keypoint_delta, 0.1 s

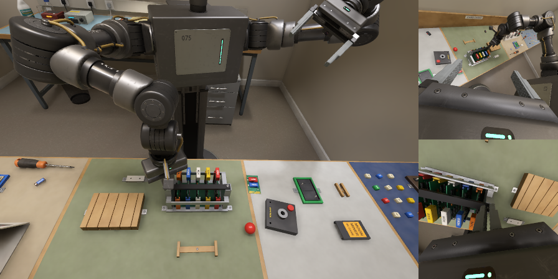R -87 520 317, 0 100 0, -87 0 -49, 8. L 279 167 526, -66 58 -47, -72 -33 60, 110. Base. Camera 639, 5 71 70, 100 -7 0

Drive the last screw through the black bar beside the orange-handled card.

R500499501494500485503500514 L499500500 B500500500
